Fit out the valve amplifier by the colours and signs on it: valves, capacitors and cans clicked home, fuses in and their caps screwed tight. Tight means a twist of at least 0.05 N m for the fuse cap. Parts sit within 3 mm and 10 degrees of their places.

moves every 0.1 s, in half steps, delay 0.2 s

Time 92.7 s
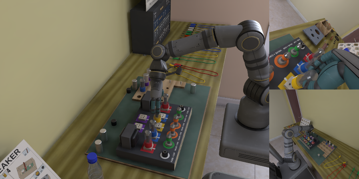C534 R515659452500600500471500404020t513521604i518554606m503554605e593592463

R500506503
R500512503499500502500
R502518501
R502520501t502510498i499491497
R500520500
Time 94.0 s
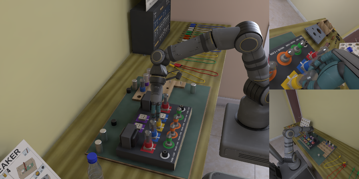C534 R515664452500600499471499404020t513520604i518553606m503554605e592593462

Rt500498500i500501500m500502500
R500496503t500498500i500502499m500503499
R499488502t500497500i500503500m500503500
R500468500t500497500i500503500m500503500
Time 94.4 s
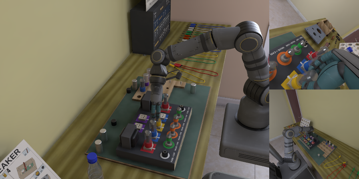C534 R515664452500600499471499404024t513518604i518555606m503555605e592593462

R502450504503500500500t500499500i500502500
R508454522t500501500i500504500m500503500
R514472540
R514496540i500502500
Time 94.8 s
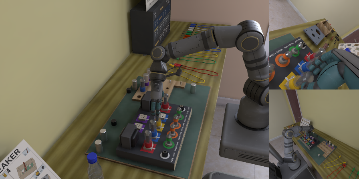C534 R515659452500600500471500404030t513516604i518558606m503559605e593592463

R508510528
R503518513
R499520504
R500522503500500500500
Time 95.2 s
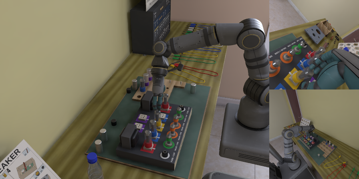C534 R516658457500600500471500404031t513517604i518561606m503561605e595591464

R500528503
hold
Ri499501500
hold
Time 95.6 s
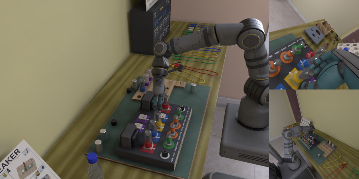C534 R517658457498600499471498404030t513517604i518560605m503560605e594591465

Rm500502501
hold
Ri500501501
R498520506t499499500i500503501m501505502
R498502506i500504501
R497480510m501505502
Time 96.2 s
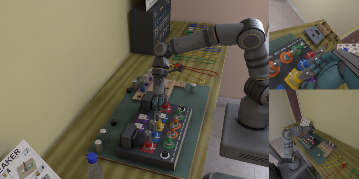C534 R517658457498600498471498404030t513517604i517560604m503560604e594591465

R492456532504504498500t500499500i500503501
R485434563501508498500i500501501m500503502
R481438598501510498500i500499500m499499500
R473458623501512498500m499498499e452520514
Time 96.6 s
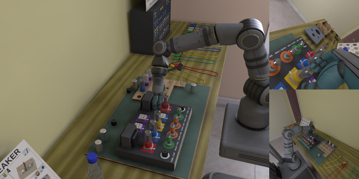C534 R516656459499600499471499404035t513517604i518564605m504565606e595591465

R472478638500512500500e437530520
R469492643500512500500
R470498646500510500500
R470500646500510500500
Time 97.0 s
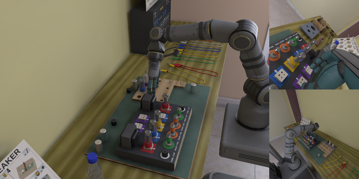C534 R513648475500600500465500406034t513516604i518563605m503563606e589594467

R471506648500510500500
R470514646500512500500
R471526645500512500500
R472538640502512501500
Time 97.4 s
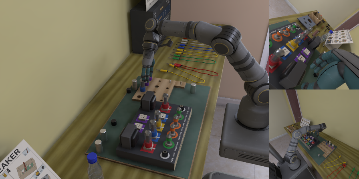C534 R507648501500600500459500409034t513516604i518563605m503563605e575604479

R475556627502512501500
R478572611502510501500
R483578580499508502500
R489572551499508502500
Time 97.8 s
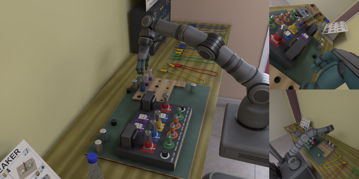C534 R503653520500600500454500411034t513516604i518563605m503563605e569615492

R495548525
hold
hold
hold
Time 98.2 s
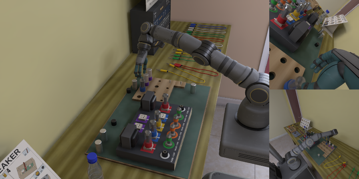C534 R501664530500600499450499413034t513516604i518563605m503563605e568625501

R500500500
hold
R500502500
R500518500
R502534501t500502500i500497500m500497500
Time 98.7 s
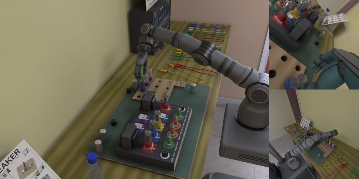C534 R501666531500600500450500414034t513516604i518563605m503563605e568625501

R502548501t500504500i500495500m500495500
R503552500t500504500i500495500m500495500
R500540500t500504500i500495500m500495500
Rt500504500i500495500m500495500
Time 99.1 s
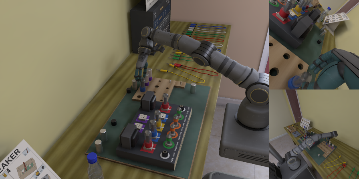C534 R501672531500600500449499414027t513519604i518559605m503559605e567625500

Rt500504500i500495500m500495500
R502504501501500498500t500499500i500499500m500495500
Rt500501500i500498500m500499500
Rt500506499i500496499m500499499
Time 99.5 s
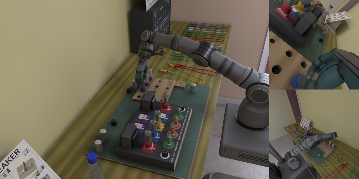C534 R501674531499600500450499414022t513520605i518556606m503555606e566626500

Rt501512498i500493498m500499499
Rt501513497i500493498m500497499
R500498500
R500480500500502500500t501512497i499492498m501496499
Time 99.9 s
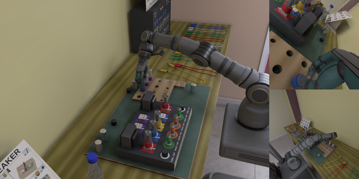C534 R501675531500600500450500414021t513521605i518555606m503554605e566626499

R501462498500508500500e502484488
R501444496500522500500
R504436493500536500500
R504434485500546500500
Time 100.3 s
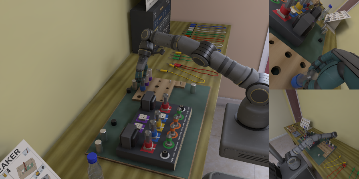C534 R501672531500600500448500415020t513522605i518555606m504554606e567625499

R507436479499550502500
R509438474500552500500
R510442469500552500500
R512446463500552500500
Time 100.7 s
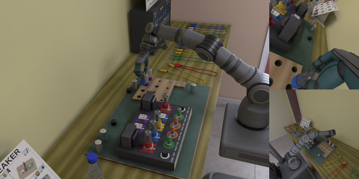C534 R502661528500600500427500432020t513522605i518555606m504554606e570612489

R513450459500552500500
R516454456500552500500e554440425
R516456453500552500500
R515460450500552500500
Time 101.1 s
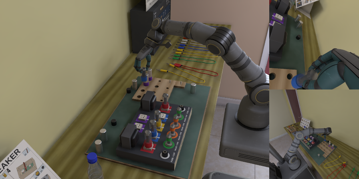C534 R503653522500600500410500455020t513522605i518555606m504554606e578601478

R517462449500554500500
R518466447500554500500
R516468446500552500500
R518472444500552500500
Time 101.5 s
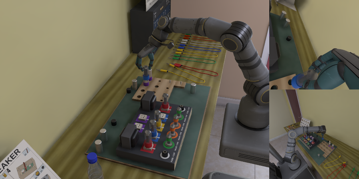C534 R506647514500600501401500483020t513522605i518555606m504554606e589594468

R517474442500552500500e583472478
R517478442499552502500e578478484
R516482440499550502500
R514486439500550500500
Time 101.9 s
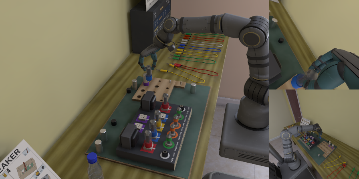C534 R509643506500600501400500508020t513522605i518555606m504554606e599590465

R515486437500552500500
R517484436500554500500
R520484436500554503500
R518488437499552502500
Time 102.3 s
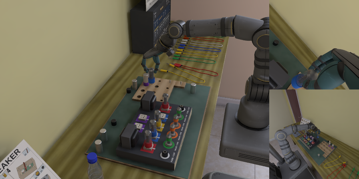C534 R511641497501600500406500535020t513522605i518555606m504554606e606589458

R518492437500552500500
R518498437500552500500
R517502439500554500500
R519510440500554500500
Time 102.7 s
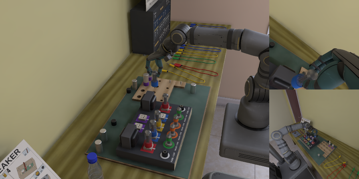C534 R514639486500600500420500560020t513522605i518555606m504554606e607595440

R517518442500554500500
R515528447500552500500
R514536452500552500500
R513544459500552500500
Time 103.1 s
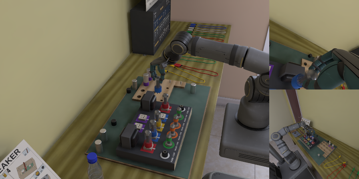C534 R517641477500600500441499581020t513522605i518555606m504554606e606605426

R511550465500554500500
R509556471498554499500
R505558478498552499500
R505560488498550499500
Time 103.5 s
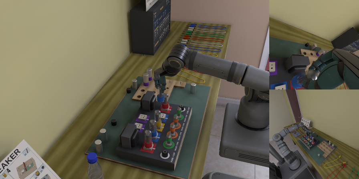C534 R519648470500600501466499594020t513522605i518555606m504554606e603614418

R502556494500548500500
R501542498500536500500
hold
R502508501
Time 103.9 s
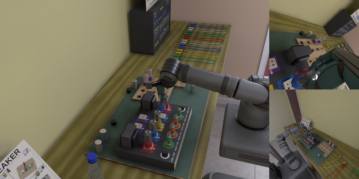C534 R520657467500600500493500600020t513522605i518555606m504554606e598622415

hold
hold
hold
hold
hold
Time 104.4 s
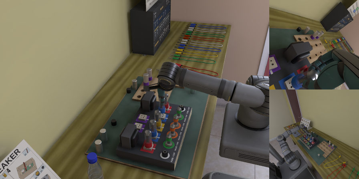C534 R520659467500600500499500600020t513522605i518555606m504554606e596624415

R499506502
R498512499
R498518499
R498520499
R499520502
R500520503
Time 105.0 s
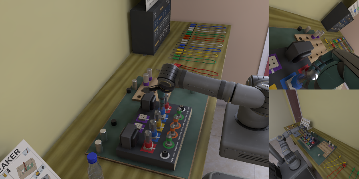C534 R520661467500600500499500600020t513522605i518555606m504554606e596625414

R500514503
hold
hold
hold
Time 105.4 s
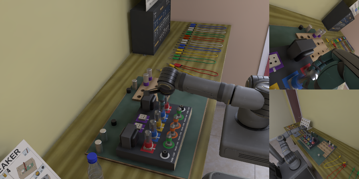C534 R520664467500600500499500600020t513522605i518555606m504554606e596626414

Rt501506499i500496499m500498499
Rt500499500i500499500m500499500
R499498502i500501500m500501500
R499496502t500499500i500502500m500502500
R499494502t500499500i500503500m500503500
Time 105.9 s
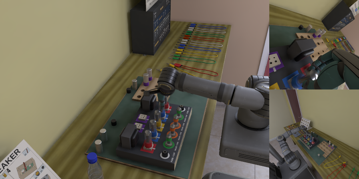C534 R520664467500600500499500600022t513520605i518556606m504555606e596626414

R500488503t500497500i500503500m500503500
R500468503t500496500i500503500m500504500
R501452498t500498500i500503500m500504500
R501456480
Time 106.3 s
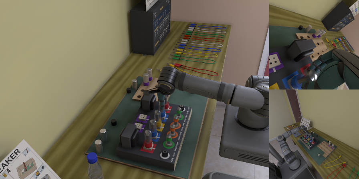C534 R520663467500600500499500600027t513518605i518559606m504558606e596626414

R501474464t500501500m500501500
R499496463
R498510477i500499500
R499518492
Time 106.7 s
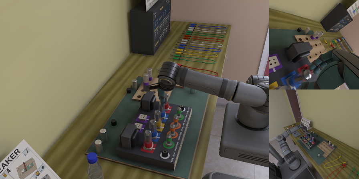C534 R520657463500600500499500600031t513517605i518561606m504561606e597624415

R500520500
R500522500
R500528500
Ri500501500m500501500
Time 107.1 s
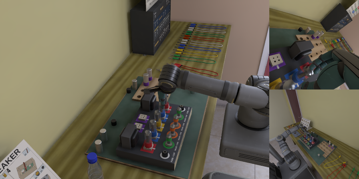C534 R520658461499600501499499600030t513518605i518560606m504560605e597624414

hold
hold
R498524499494500498500
Rm500501501
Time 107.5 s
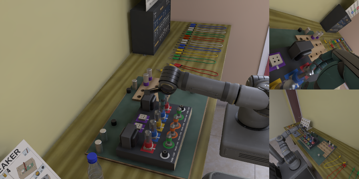C534 R520659462499600503499497600030t513518605i518561605m503560605e598625413

Ri499500501
R500520500t500498500i499502501m500504501
R499502502m500505501
R498480506494502498500i499503501e492492506
R496452530494506498500m500505501e479482519
R494426560496512499500m500502501
R492424595497518500500i501500500m500499500
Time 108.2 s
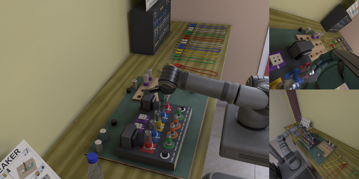C534 R520658461500600501499499600035t513516605i517563606m503564605e598625414

R490438619500520500500i501499500
R487462638500522500500
R488480646500522500500
R487494650500522500500m500499500
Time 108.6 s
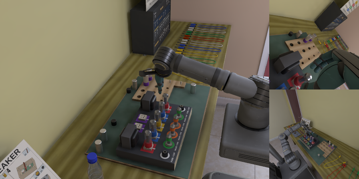C534 R518646478500600500509500600035t513516605i518563606m503564606e588619422

R487502650500520500500
R487506650502520501500e426502576
R487512650502520501500e427508585
R487516648502520501500e429512592
